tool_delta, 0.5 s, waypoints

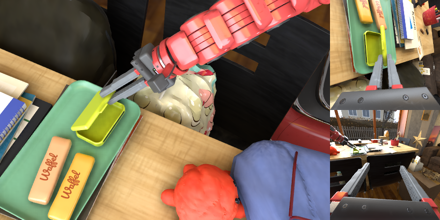R 104 613 1066, -74 11 -66, -66 5 75, 80. L -87 710 462, -74 66 -8, -64 -68 35, 10. Camera 792, 3 86 52, 100 -3 0

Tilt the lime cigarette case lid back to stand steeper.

R500501501500500500500 L501516502528500513514
